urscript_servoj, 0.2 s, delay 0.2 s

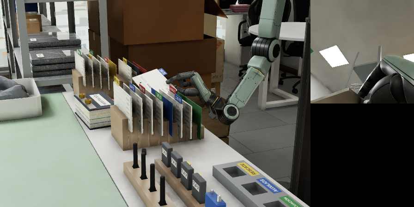R joints -56 5 51 48 91 -39, 498 269 117, 100 -4 -4, 3 -14 99, 0, tips 11 48 147, 22 63 149, 8 54 75, -14 52 67. Torso joints 710. Base. Camera 287 1945 583, 15 -94 -31, -99 -16 -1
servoj([-0.9835, 0.0806, 0.8977, 0.8381, 1.5927, -0.6750])
rq_move(255)
set_thumb([0.011, 0.048, 0.147])
set_index([0.022, 0.063, 0.149])
set_middle([0.008, 0.054, 0.075])
set_ring([-0.014, 0.052, 0.067])
set_torso([0.710])
set_base([0.000, 0.000, 0.0000])

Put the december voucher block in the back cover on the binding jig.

servoj([-0.9888, 0.1005, 0.8615, 0.8469, 1.6215, -0.6666])
set_thumb([0.018, 0.059, 0.144])
set_index([0.024, 0.052, 0.144])
set_middle([0.008, 0.054, 0.076])
set_base([0.000, 0.000, -0.0002])
